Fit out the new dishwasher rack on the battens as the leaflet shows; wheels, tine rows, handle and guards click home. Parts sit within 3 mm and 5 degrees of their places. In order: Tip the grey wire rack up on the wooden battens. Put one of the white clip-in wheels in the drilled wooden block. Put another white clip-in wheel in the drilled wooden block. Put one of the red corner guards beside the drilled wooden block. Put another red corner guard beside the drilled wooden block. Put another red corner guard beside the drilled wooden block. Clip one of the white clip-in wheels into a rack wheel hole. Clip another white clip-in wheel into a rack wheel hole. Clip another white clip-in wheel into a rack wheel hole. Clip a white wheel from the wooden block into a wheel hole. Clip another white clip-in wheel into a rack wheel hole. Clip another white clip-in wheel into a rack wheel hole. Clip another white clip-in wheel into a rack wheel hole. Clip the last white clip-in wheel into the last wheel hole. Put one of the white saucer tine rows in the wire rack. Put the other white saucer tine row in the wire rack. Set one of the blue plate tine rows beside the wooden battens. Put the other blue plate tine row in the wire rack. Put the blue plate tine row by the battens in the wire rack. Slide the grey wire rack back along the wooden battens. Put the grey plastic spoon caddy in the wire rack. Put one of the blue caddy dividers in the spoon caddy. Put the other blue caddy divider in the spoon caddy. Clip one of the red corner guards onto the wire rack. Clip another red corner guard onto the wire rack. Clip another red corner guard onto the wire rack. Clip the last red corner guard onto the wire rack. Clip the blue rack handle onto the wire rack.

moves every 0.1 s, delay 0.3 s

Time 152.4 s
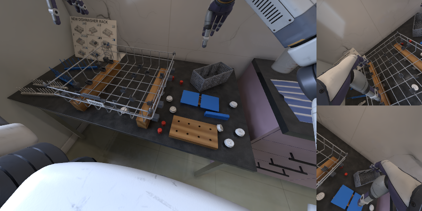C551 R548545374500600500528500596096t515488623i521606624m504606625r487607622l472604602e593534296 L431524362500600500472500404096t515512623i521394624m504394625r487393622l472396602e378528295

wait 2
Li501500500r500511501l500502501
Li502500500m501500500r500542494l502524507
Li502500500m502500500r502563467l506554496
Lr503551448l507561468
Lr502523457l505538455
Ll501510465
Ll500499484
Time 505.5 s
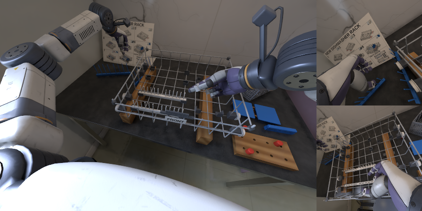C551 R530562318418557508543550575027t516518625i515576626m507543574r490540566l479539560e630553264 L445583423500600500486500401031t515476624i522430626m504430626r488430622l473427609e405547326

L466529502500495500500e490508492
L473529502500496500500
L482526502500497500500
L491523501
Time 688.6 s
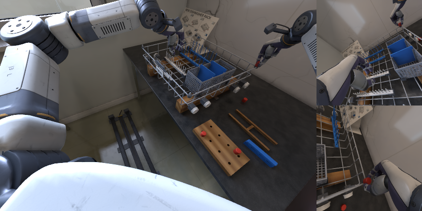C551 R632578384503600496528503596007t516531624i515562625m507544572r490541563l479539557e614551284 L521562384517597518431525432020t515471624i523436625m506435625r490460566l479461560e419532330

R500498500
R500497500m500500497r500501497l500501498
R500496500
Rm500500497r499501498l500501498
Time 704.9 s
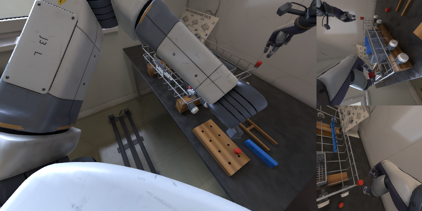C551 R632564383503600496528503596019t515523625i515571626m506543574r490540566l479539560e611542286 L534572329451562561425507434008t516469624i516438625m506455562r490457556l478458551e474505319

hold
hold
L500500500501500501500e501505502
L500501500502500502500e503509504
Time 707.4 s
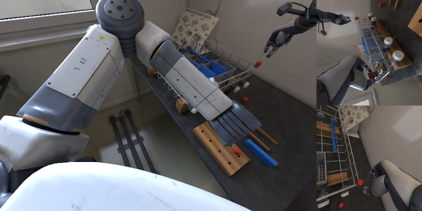C551 R632564383503600496528503596019t515523625i515571626m506543574r490540566l479539560e611542286 L534578328446551566425506434009t516470624i516436626m506455562r490457556l478458551e480523326

L500499500m500501507r500503504l501502504
L500496500m500500505r500502504l501501504
L500493500m500500502l501501504
L498490499m500500502
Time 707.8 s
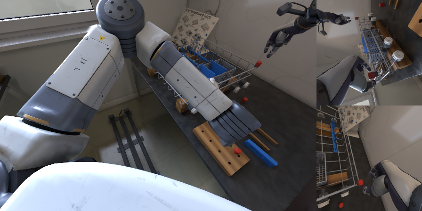C551 R632564383503600496528503596019t515523625i515571626m506543574r490540566l479539560e611542286 L534578328446551566425506434019t516477624i516429625m506457568r490458560l478460554e480523326

L496489497r500500502e496490498
L493492495l500500501e497488496
L491497493m500499501r500499501e498489496
L491500493r500499501e498492497
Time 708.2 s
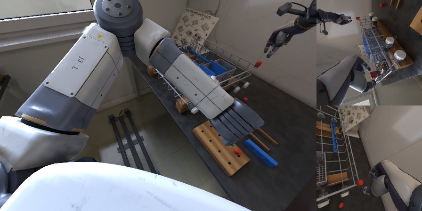C551 R632564383503600496528503596019t515523625i515571626m506543574r490540566l479539560e611542286 L534575328446551566425506434019t516477624i515429626m506457573r490460564l479461559e479522326

L493501495e499494497
L496502497
L499503499
L500505499
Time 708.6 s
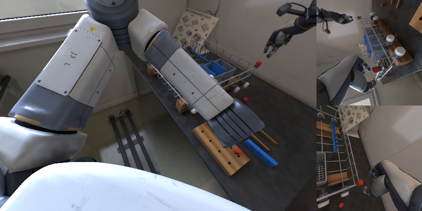C551 R632564383503600496528503596019t515523625i515571626m506543574r490540566l479539560e611542286 L530573326446551567425506434020t516477624i515429626m507457574r490460566l478461559e478517324

L499506499
L499508499
L499511499i501502500
L498513499
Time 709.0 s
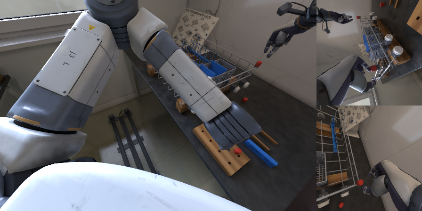C551 R632564383503600496528503596019t515523625i515571626m506543574r490540566l479539560e611542286 L529574325446551567425506434020t516477624i514428626m507456574r490460566l478461560e478517324

L498516499t499500500i502505499e503504501
L499517500i503507499
L499518501i503509499
L500518502i503512499
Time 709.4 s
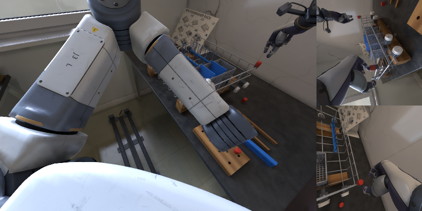C551 R632564383503600496528503596019t515523625i515571626m506543574r490540566l479539560e611542286 L529575325446551567425508434022t516477624i513425626m507456574r490460566l478461560e479518325

Li504514499
Li504515499
Li504516498
Li505518498
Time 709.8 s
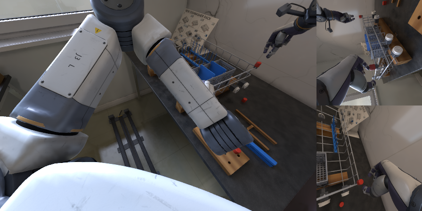C551 R632564383503600496528503596019t515523625i515571626m506543574r490540566l479539560e612542287 L529576324447549569426512434023t515477624i513422625m507456574r490460566l478461560e481518325

L500515502i505519498
L500511503i505520497
L501505503i505521497
L501497503i505521496
L501492503i505520496
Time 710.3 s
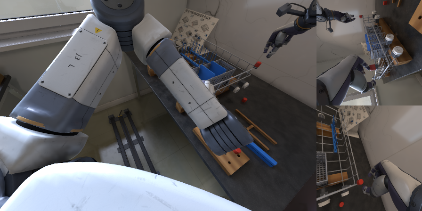C551 R632564383503600496528503596019t515523625i515571626m506543574r490540566l479539560e612542286 L529576324447549569426512434023t515477624i513423626m507456574r490460566l478461560e481518324

L500490501
L501492500i499497501
L501496500i497487503
Li497486503
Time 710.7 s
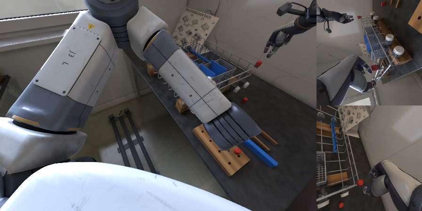C551 R632564383503600496528503596019t515523625i515571626m506543574r490540566l479539560e611542285 L529573324446551567425507434012t515477624i518443622m507456574r490460566l478461560e478516323

hold
hold
hold
hold
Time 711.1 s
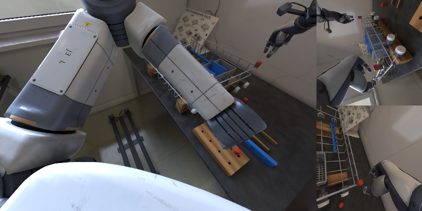C551 R632564383503600496528503596019t515523625i515571626m506543574r490540566l479539560e611542286 L529572325446551566425506434017t515477624i516433625m507456574r490460566l478461560e477515324

hold
hold
L500501501
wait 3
L502501502
L505502504e501506502
L509503507e503512504
